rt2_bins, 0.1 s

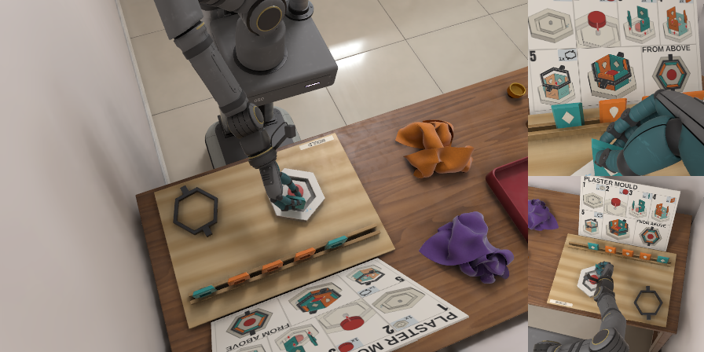R 483 -53 98, 34 59 -73, 87 -50 0, 5, tips 13 29 105, 18 47 105, 3 47 106. Base. Camera 729 -212 870, -39 12 -91, 32 95 -1

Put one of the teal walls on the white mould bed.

0 128 128 125 128 128 128 255 128 128 128 128 128 128 128 128 128 128 128 128
